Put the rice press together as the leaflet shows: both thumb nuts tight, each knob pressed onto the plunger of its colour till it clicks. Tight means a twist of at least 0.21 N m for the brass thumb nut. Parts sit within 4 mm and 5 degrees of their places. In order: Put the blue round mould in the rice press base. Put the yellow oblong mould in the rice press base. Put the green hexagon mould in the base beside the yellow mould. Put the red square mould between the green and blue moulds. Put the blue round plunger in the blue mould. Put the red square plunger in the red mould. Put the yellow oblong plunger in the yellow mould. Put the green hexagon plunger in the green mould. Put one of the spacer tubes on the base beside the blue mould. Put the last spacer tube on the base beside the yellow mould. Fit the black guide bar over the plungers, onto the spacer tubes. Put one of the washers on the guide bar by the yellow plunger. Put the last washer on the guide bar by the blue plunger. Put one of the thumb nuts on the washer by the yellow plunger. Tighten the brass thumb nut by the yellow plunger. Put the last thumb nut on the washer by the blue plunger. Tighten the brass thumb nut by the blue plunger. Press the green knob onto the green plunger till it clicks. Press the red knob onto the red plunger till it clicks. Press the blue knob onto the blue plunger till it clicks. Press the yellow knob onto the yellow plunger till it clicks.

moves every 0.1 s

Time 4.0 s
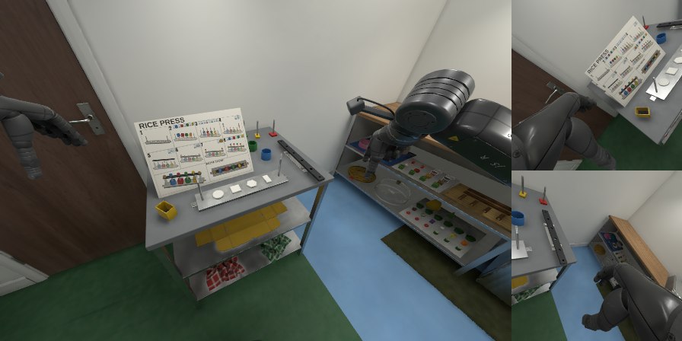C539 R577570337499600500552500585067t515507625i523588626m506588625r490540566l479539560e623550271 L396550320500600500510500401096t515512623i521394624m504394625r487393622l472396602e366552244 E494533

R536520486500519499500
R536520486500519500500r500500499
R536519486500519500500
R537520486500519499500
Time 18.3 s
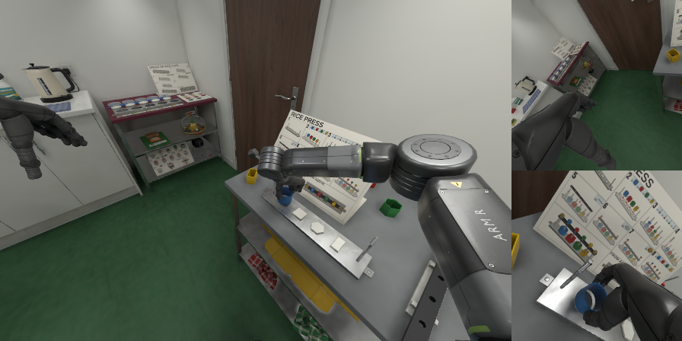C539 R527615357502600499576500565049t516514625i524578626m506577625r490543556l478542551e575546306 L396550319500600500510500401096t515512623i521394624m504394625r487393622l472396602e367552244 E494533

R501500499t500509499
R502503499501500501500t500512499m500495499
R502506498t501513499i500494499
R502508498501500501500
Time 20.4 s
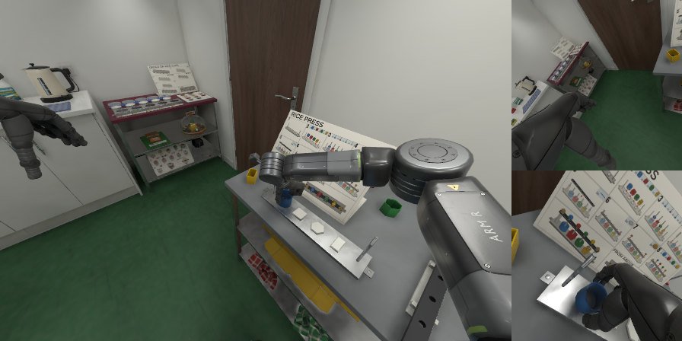C539 R528619357500600500576500565061t515509625i524584626m506584625r490541562l478540556e576548306 L396550319500600500510500401096t515512623i521394624m504394625r487393622l472396602e367552244 E494533

Rt500501500r500500502l500500502
Rr500500502
Rr500500502l501500502
hold
R501497499r500500501
R501487499r500499501
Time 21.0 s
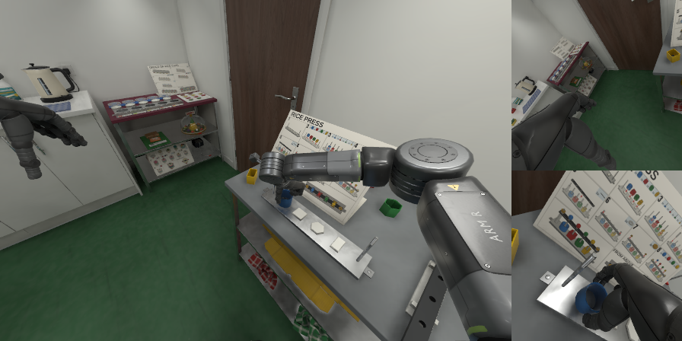C539 R528619357500600500576500565060t515509625i524584626m506584625r490541565l479540559e576548306 L396550319500600500510500401096t515512623i521394624m504394625r487393622l472396602e367552244 E494533

R500474500t500497500i500503500m500503500
R497463504500496500500t500494500i500506500m500506500
R492459509500491500500
R483467519500487500500
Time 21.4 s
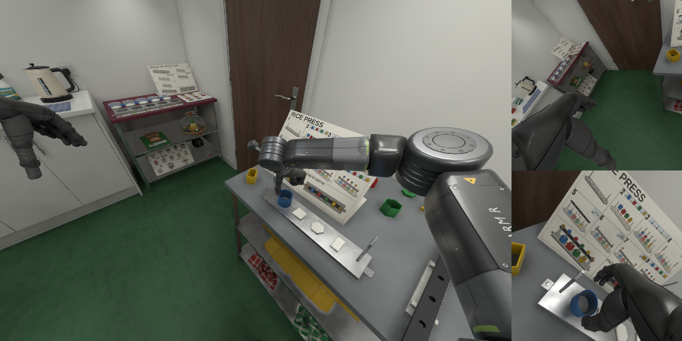C539 R526606359500600500572500570070t515504625i524589626m507589625r490540566l479540559e577541305 L396550319500600500510500401096t515512623i521394624m504394625r487393622l472396602e367552244 E494533

R475480528500485500500
R469491534500484500500
R467496537501484501500
R467499537501485501500
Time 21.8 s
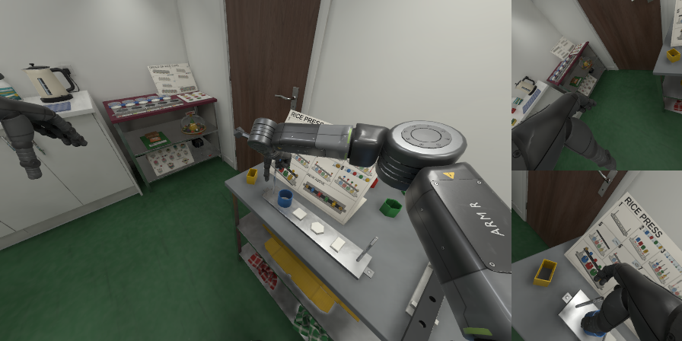C539 R515600370501600499557500582072t515503625i524590626m507590625r490540566l479540559e566541307 L396550320500600500510500401096t515512623i521394624m504394625r487393622l472396602e367552244 E494533

R467500537501485500500
R466502536501484500500
R469507533501484501500
R477518526501487501500
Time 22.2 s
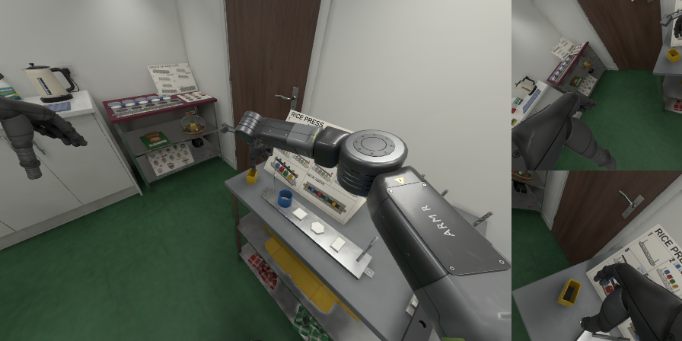C539 R501601386501600499537501593072t515503625i524590626m507590625r490540566l479540559e548546308 L396550319500600500510500401096t515512623i521394624m504394625r487393622l472396602e367552244 E494533

R485528517501490501500
R493530508501494500500
R499524503501497500500
R501513500
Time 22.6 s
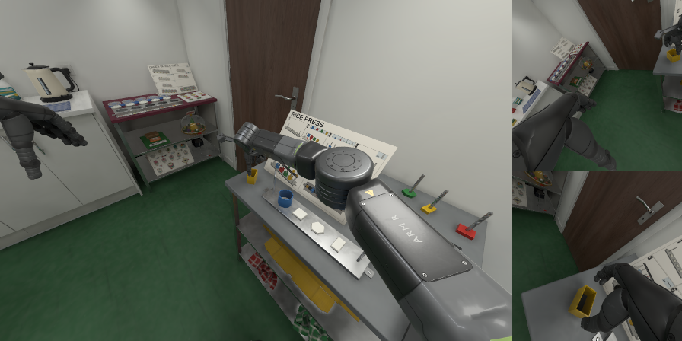C539 R495612392501600499525501597072t515503625i524590626m507590625r490540566l479540559e541555308 L396550319500600500510500401096t515512623i521394624m504394625r487393622l472396602e367551244 E494533

hold
hold
hold
hold
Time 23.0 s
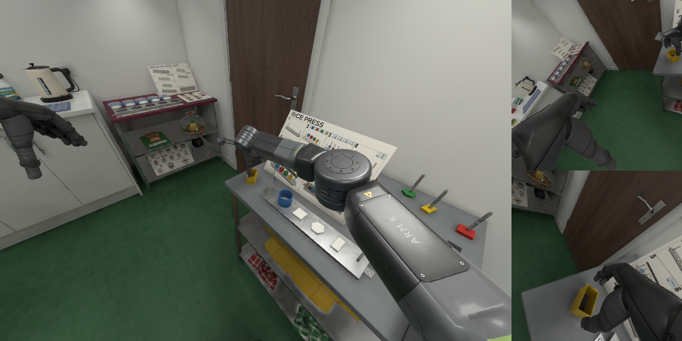C539 R495614392501600500524500597072t515503625i524590626m507590625r490540566l479540559e541555308 L396550319500600500510500401096t515512623i521394624m504394625r487393622l472396602e367552244 E494533

R502509498501500501500
R502518498
R501520498
R500513499
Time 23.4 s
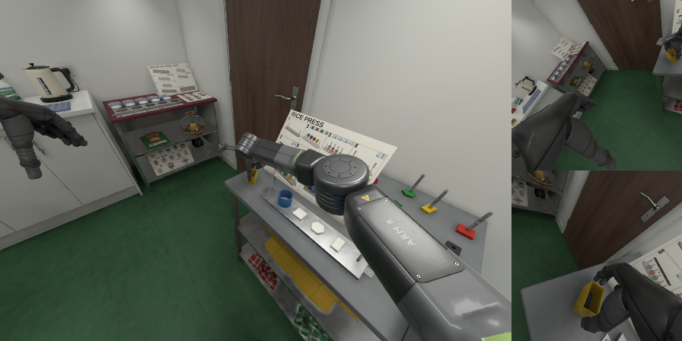C539 R495621392500600500524500597072t515503625i524590626m507590625r490540566l479540559e541558308 L396550319500600500510500401096t515512623i521394624m504394625r487393622l472396602e367552244 E494533

R501507499
R501501499
hold
Rt500502500i500498500m500497500
Rt500507500i500492500m500492500
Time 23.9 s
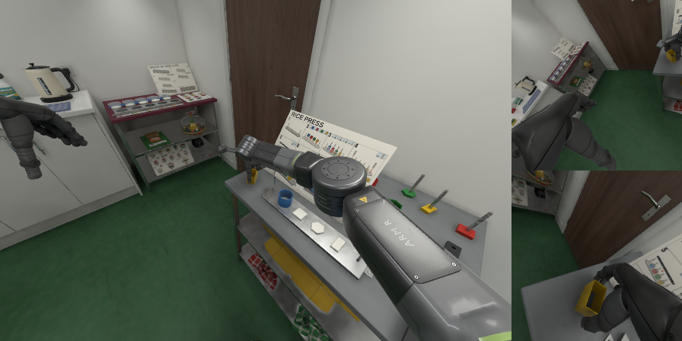C539 R495622392500600500524500597071t515504625i524589626m507589625r490540566l479540559e541560308 L396550319500600500510500401096t515512623i521394624m504394625r487393622l472396602e367552244 E494533

Rt500507500i500494500m500493500
Rt500510500i499496500m500496499r500500499
Rt499500500i500499500m500498500r500500501
Rt500503500i500495500m500496500
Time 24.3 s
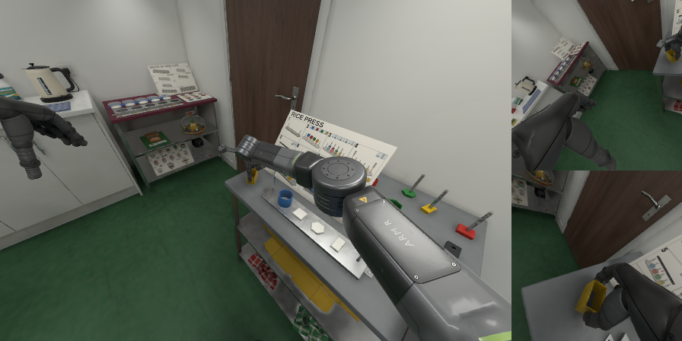C539 R495622392500600500524500597056t515512625i524583626m506583625r490540566l479540559e541559308 L396550319500600500510500401096t515512623i521394624m504394625r487393622l472396602e367552244 E494533

Rt500509499m500495500r500500499
Rt502525496i499489499m500489498r500500497l500500498
Rt503539490i498482497m499483495
Rt503534491i498483497r500500497l501500497
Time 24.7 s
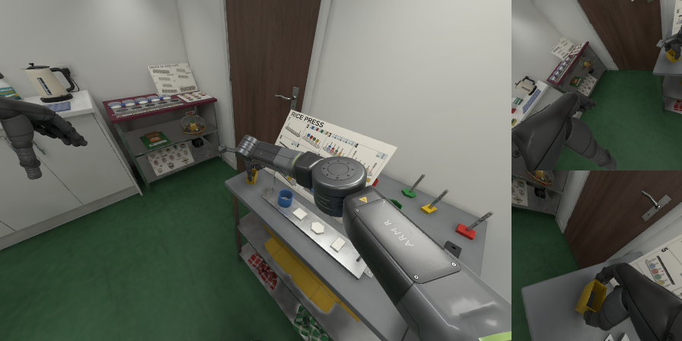C539 R495622392500600500524500597051t515515624i524581626m506581625r490540564l478540558e541559308 L396550319500600500510500401096t515512623i521394624m504394625r487393622l472396602e367552244 E494533

R501498499t502530493m499483496r500500497
R501492499t501524495i499487498m500486497r500500497l501501498
R501485499t500518497i500490499m500490498r500500497l500500498
R502481499t500514498i500493499m500492499l500500498
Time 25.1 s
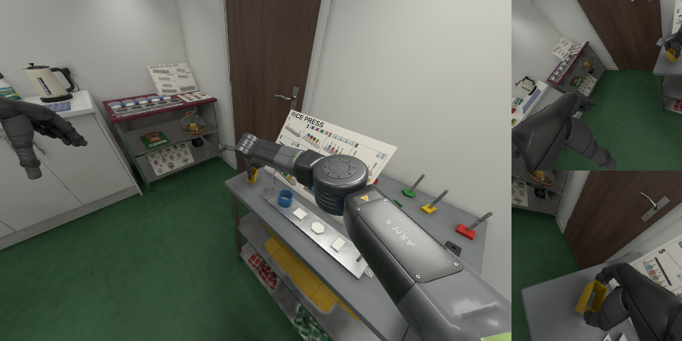C539 R495619392500600500524500597052t515514624i523580625m506580625r490540560l479540555e541558308 L396550319500600500510500401096t515512623i521394624m504394625r487393622l472396602e367552244 E494533

R502482498t500511499i500495500m500494499r500501497l500500498
R501487498t500508499i500496499m500495499l500501498
Ri500496500
Rt500511499i500494500m500494499r500501499l500501499
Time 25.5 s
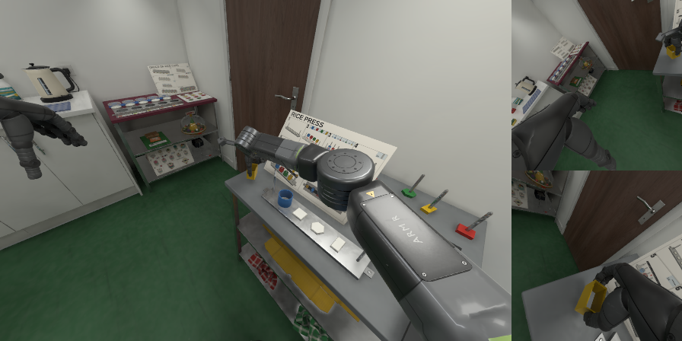C539 R495614392500600500524500597053t515512624i524580625m506580625r490541558l478541552e542555308 L396550319500600500510500401096t515512623i521394624m504394625r487393622l472396602e367552244 E494533

Rt501516499i499493500m500492499
Rt501518498i499492499m500491498r500501499
R500499493500501500500r500501499l500500499
R499499483500502500500t501516498m500492498
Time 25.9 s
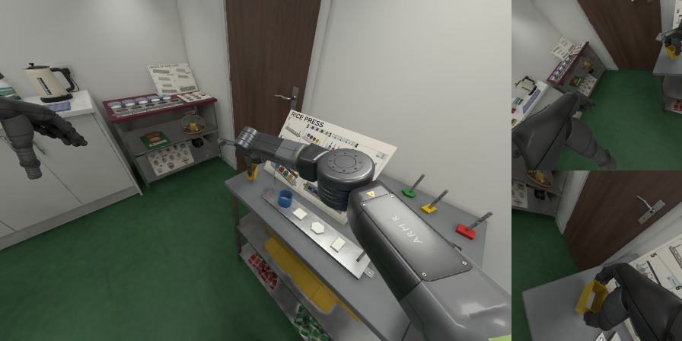C539 R495615392500600500524500597052t515513625i524580626m506580625r490542557l478541552e543555308 L396550319500600500510500401096t515512623i521394624m504394625r487393622l472396602e367552244 E494533

R497498469500503500500t501515498i500493499r500501499
R494497455500505500500
R493497447500506500500
R493498444500506500500i499494500m500493499
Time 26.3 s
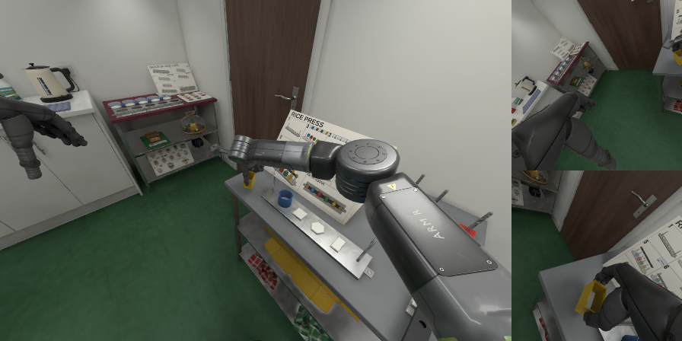C539 R493614375500600501531499595052t515513624i524580625m507580625r490543556l478541551e552550309 L396550319500600500510500401096t515512623i521394624m504394625r487393622l472396602e367552244 E494533

R493498445499506500500
R495498445499506500500
R500498444499507500500
R507497444499508500500t501513498
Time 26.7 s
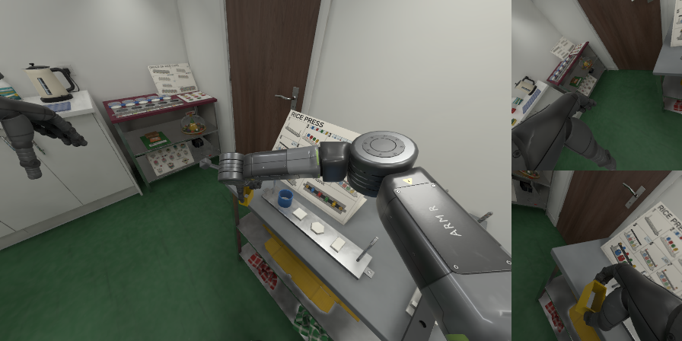C539 R491614352500600501539499592052t515513624i524580626m507580625r490543556l478541551e556546309 L396550319500600500510500401096t515512623i521394624m504394625r487393622l472396602e367552244 E494533

R516497446499509500500
R524497449499509500500
R530497453499510499500
R535497457499510499500t501514499
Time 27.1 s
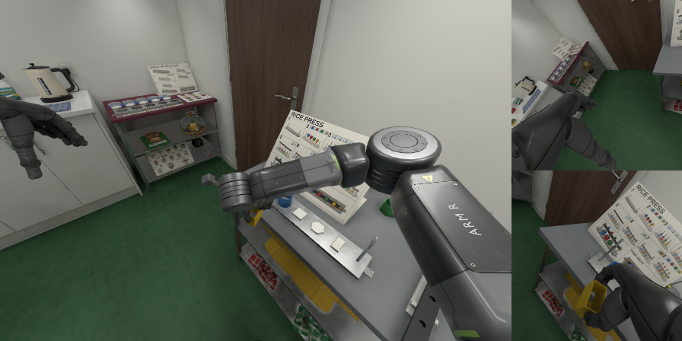C539 R500613331500600501551499586052t515513624i524580626m507580625r490543556l478541551e563543308 L396550320500600500510500401096t515512623i521394624m504394625r487393622l472396602e367552244 E494533

R539498460499510500500e524490495
R543498464499510500500e525480492
R547497471499509499500e525472488
R552497479499509499500e535480486
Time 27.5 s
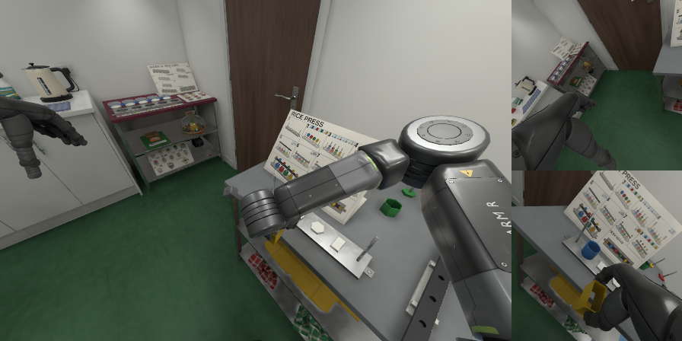C539 R514612318500600501561499579052t515513624i524580626m507580625r490543556l478541551e574536304 L396550319500600500510500401096t515512623i521394624m504394625r487393622l472396602e367551244 E494533

R555498487499508500500e545491483
R557500494499507500500
R557496499500506499500
R556499499499506499500
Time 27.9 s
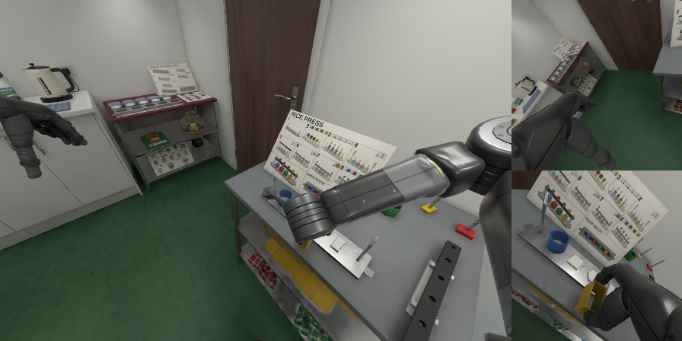C539 R540612313500600501570499572052t515513624i524580626m507580625r490543556l478541551e594534296 L396550320500600500510500401096t515512623i521394624m504394625r487393622l472396602e366552244 E494533

R555498501500506500500
R554498501500506500500
R544502500500505499500
R528510500500503499500
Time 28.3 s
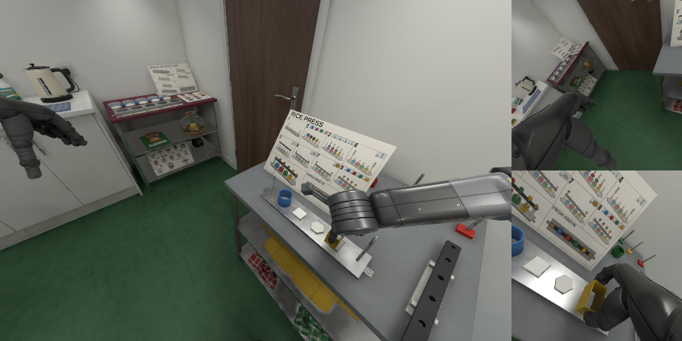C539 R561612314500600500575500566052t515513624i524580626m507580625r490543556l478541551e614538281 L396550320500600500510500401096t515512623i521394624m504394625r487393622l472396602e366552244 E494533

R512512500
R504507500
hold
hold
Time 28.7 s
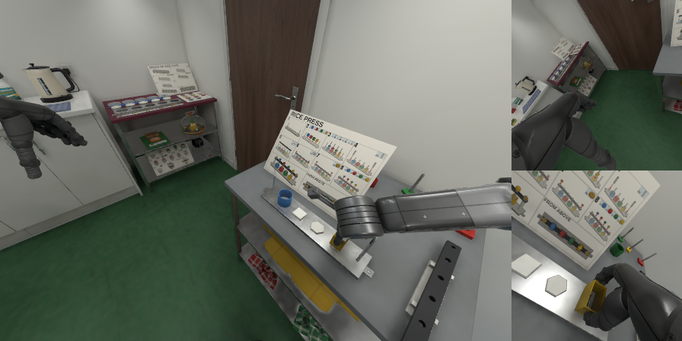C539 R564615314500600500576499565052t515513624i524580626m507580625r490543556l478541551e616540279 L396550320500600500510500401096t515512623i521394624m504394625r487393622l472396602e366552244 E494533

hold
R500502498500501500500
R499506498
R499508498
R500508499501500500500
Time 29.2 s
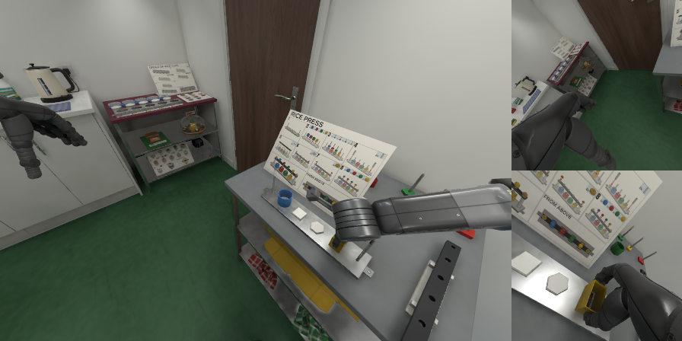C539 R564617314501600500576499565052t515513624i524580626m507580625r490543556l478541551e615541280 L396550320500600500510500401096t515512623i521394624m504394625r487393622l472396602e366552244 E494533

R500505499
hold
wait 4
R500500500
hold
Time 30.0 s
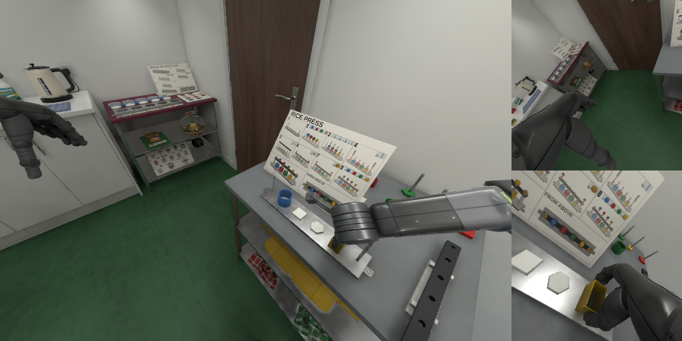C539 R563619314501600501576499565052t515513624i524580626m507580625r490543556l478541551e615542281 L396550320500600500510500401096t515512623i521394624m504394625r487393622l472396602e366552244 E494533

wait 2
Rt500507500i500497500m499496500
Rt501500500i500500501m500499500
Rt500499500i500501500m500501500
Rt500499500i500502500m500502500
Rt500498500m500502500
Rt500497500i500503500m500503500
Rt500496500i500504500m500504500r500500503l500500502
Rr500499504l500499503
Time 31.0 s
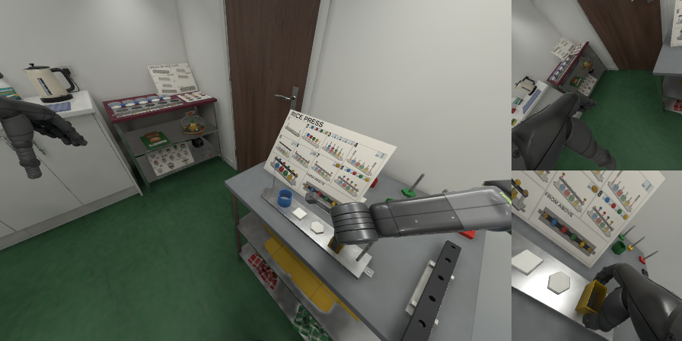C539 R563619314501600501576499565061t515508625i524585626m506585626r490543557l478541551e614542281 L396550320500600500510500401096t515512623i521394624m504394625r487393622l472396602e366552244 E494533

Rt500499500r500498507l501498506
hold
Rr499500503l500500503
Rr500500502l500500502
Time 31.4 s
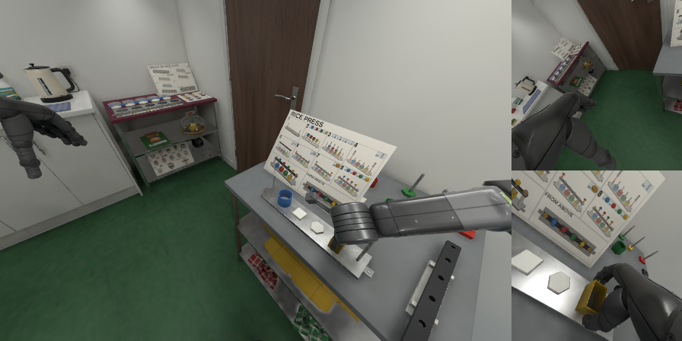C539 R563619314501600501576499565064t515507625i524586626m506586626r490541564l478540558e614542281 L396550320500600500510500401096t515512623i521394624m504394625r487393622l472396602e366552244 E494533

Rr500500502
hold
Rr500499501l501500501
R501497499
R501485499r500500501
R500469500
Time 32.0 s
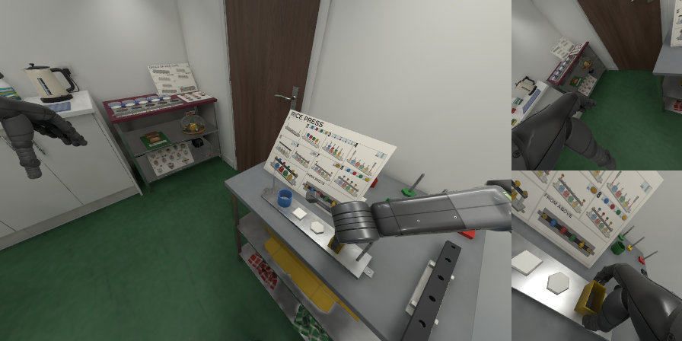C539 R563617314501600501576499564064t515507625i524586626m506586626r490540566l479539559e615541280 L396550320500600500510500401096t515512623i521394624m504394625r487393622l472396602e366552244 E494533

R500455499500498500500
R500447499500496500500
R500443499499495500500
R501442499499496500500e506480482
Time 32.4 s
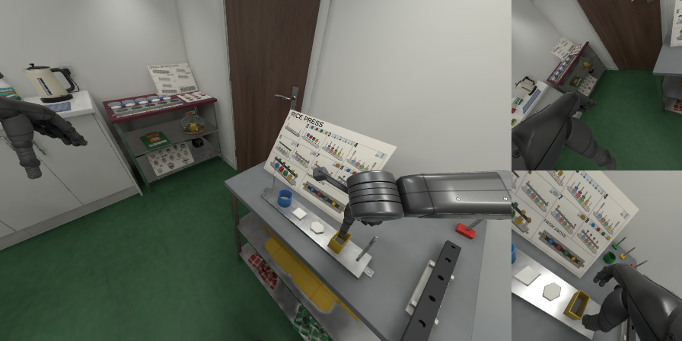C539 R563596314500600501573499568064t515507625i524586626m506586626r490540566l479539559e618534274 L396550320500600500510500401096t515512623i521394624m504394625r487393622l472396602e366552244 E494533

R501442499500496500500e504480483
R501442500500495500500e501481485
R501443500500495500500e501482486
R503443501500496500500t500499500i500501500m500501500
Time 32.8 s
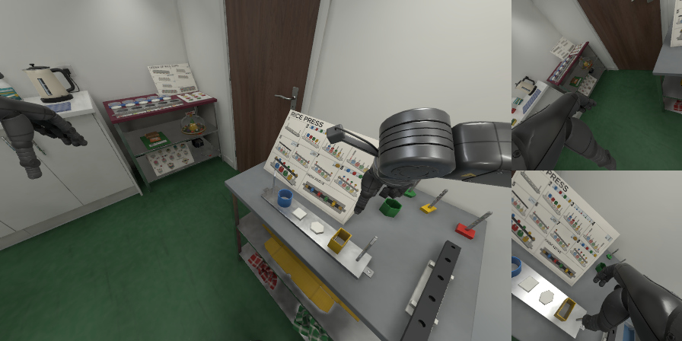C539 R564572314500600501569499573064t515507625i524586626m506586626r490540566l479539559e620526267 L396550320500600500510500401096t515512623i521394624m504394625r487393622l472396602e366552244 E494533

R510446505500495500500
R519450510500494500500
R532461516500494500500
R542472522500494500500
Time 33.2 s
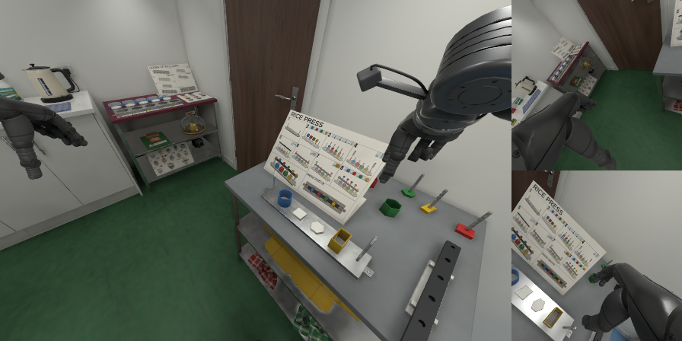C539 R571552318500600501563499578066t515507625i524587626m506587626r490540566l479539559e622525262 L396550320500600500510500401096t515512623i521394624m504394625r487393622l472396602e366552244 E494533

R547484526500494500500e513515485
R550493527500494499500e512516487
R551498527500494499500e511518489
R551500528501495500500e508515492
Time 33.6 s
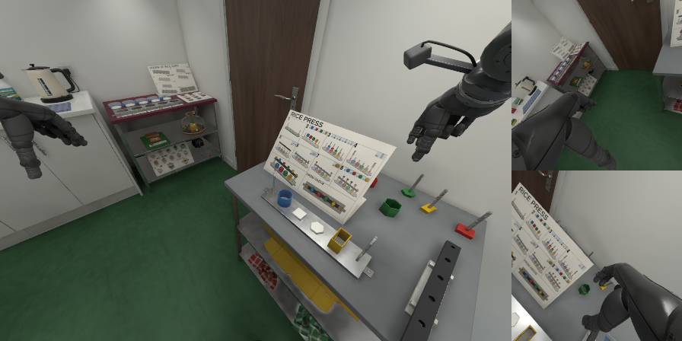C539 R588548328500600500557500582066t515507625i524587626m506587626r490540566l479539559e627531256 L396550320500600500510500401096t515512623i521394624m504394625r487393622l472396602e366552244 E494533

R550501528501495500500
R549502527501495499500
R548508527501494499500
R546515526501494499500
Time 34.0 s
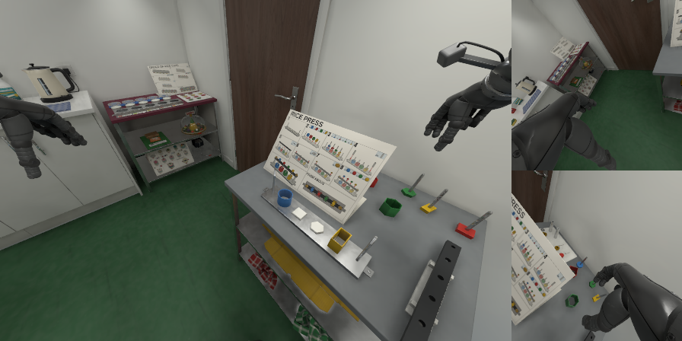C539 R609548340500600500550500587066t515507625i524587626m506587626r490540566l479539559e628535255 L396550320500600500510500401096t515512623i521394624m504394625r487393622l472396602e366552244 E494533

R540528522500494499500
R530540516500494499500
R519550510501494500500
R509555505501494500500
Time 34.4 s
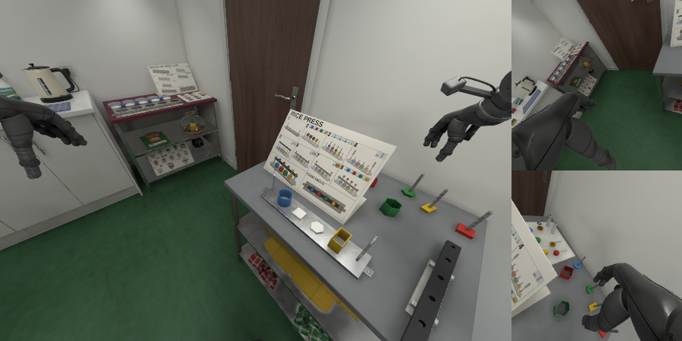C539 R625564349500600499541501591066t515507625i524587626m506587626r490540566l479539559e630542254 L396550320500600500510500401096t515512623i521394624m504394625r487393622l472396602e366552244 E494533

R502557502501495500500
R500557500501496500500
R499556499501496500500
R499556499500495500500e503510492
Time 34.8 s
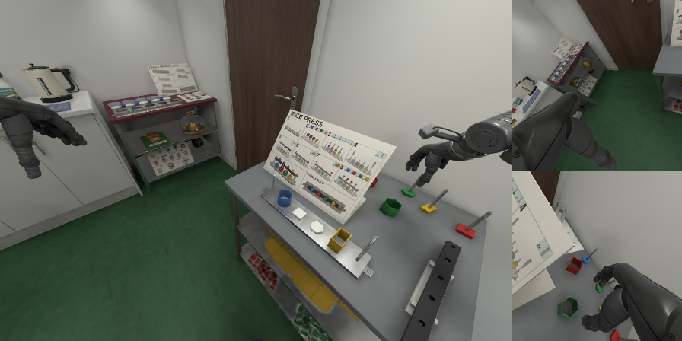C539 R626588349500600500535500594066t515507625i524587626m506587626r490540566l479539559e633550249 L396550320500600500510500401096t515512623i521394624m504394625r487393622l472396602e366552244 E494533

R499555499500495500500e502507496
R500551499500496500500e502506498
R500542499e500505500
R500529499501499500500
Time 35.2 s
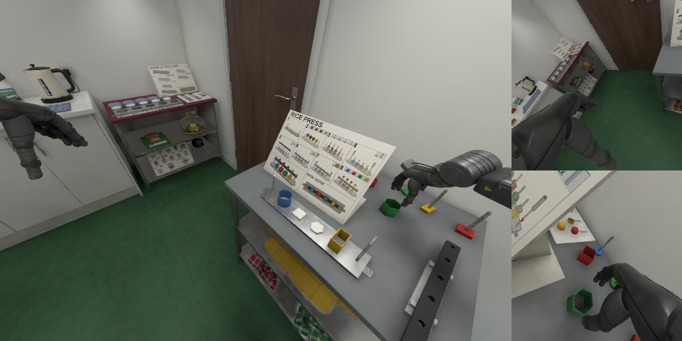C539 R626610349500600499529501596066t515507625i524587626m506587626r490540566l479539559e633552249 L396550320500600500510500401096t515512623i521394624m504394625r487393622l472396602e366552244 E494533

R499515499
hold
hold
hold
R500499500
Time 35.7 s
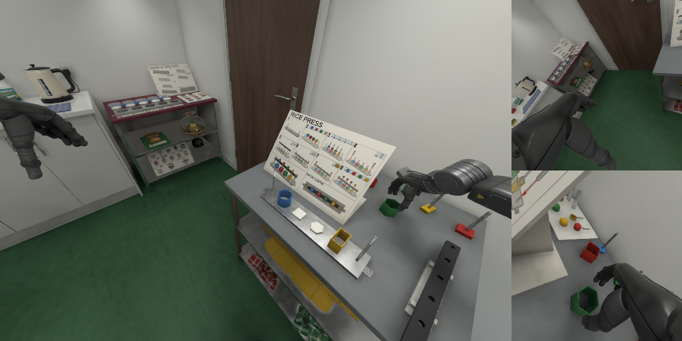C539 R625614349500600500529500596066t515507625i524587626m506587626r490540566l479539559e633553249 L396550320500600500510500401096t515512623i521394624m504394625r487393622l472396602e366552244 E494533

R500504500
R499514500
R498519500
R499517500
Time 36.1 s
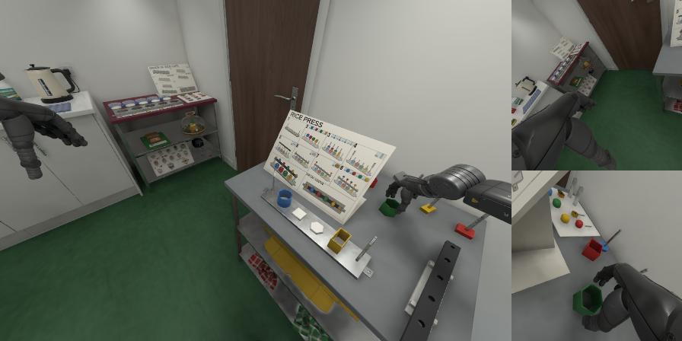C539 R625619350500600500529500596066t515507625i524587626m506587626r490540566l479539559e633553250 L396550320500600500510500401096t515512623i521394624m504394625r487393622l472396602e366552244 E494533

R499510499
R499504499
hold
R500499499
Rt500505500i500497500m500494500
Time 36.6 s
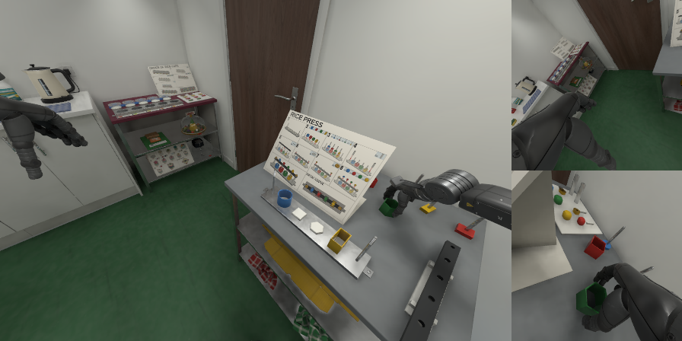C539 R625622350500600500529500596066t515507625i524587626m506587626r490540566l479539559e632554251 L396550320500600500510500401096t515512623i521394624m504394625r487393622l472396602e366552244 E494533

Rt500511500i500492500m500489500
Ri500491500m500493500
Rt500504500i500496500m500494500
Rt500498500i500496500m500499500
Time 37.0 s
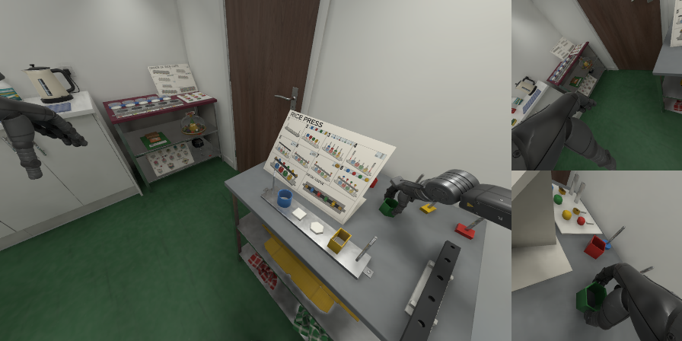C539 R625622350500600500529500596049t515515625i524579626m506579626r490540566l479539559e632554251 L396550320500600500510500401096t515512623i521394624m504394625r487393622l472396602e366552244 E494533

Rt501513498i499493499m500492498r500500499l500500499
Rt502529494i499486497m499486496r500500497l500500497
Rt503537489i498483496m499483494
R500495500t502530492i499486497m499486496r500500497l501500497
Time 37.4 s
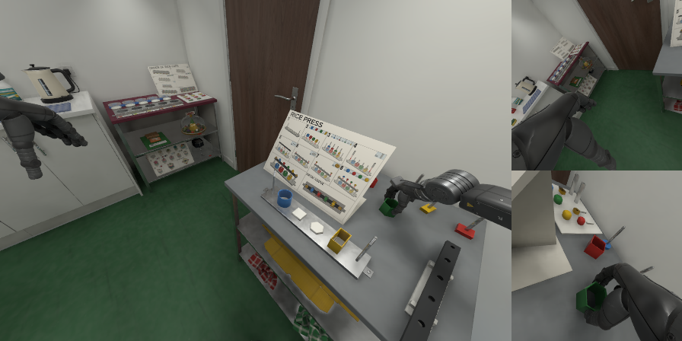C539 R625622349500600500529500596046t515516624i524577625m506577625r490540564l479539557e632554251 L396550320500600500510500401096t515512623i521394624m504394625r487393622l472396602e366552244 E494533

R500489500t502527494r500500497
R499483499t501522496i499488498m500488497r500500497l501501498
R499480499t501517497i499491499m500491498r500500497l500500498
R499483500t500512498i500494499m500493499r500500497l500500498
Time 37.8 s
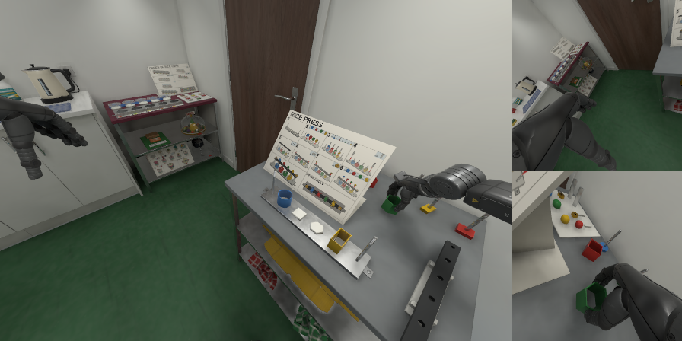C539 R625617349500600500529500596046t515516624i523577625m506577625r490540560l479540554e633553250 L396550320500600500510500401096t515512623i521394624m504394625r487393622l472396602e366552244 E494533

Rt500509498i500495499m500495499l500500498
Rt500507499i500496499m500495499r500501498
Rt500509499l500501499
R500498499t501515498i500494499m500493498r499501499
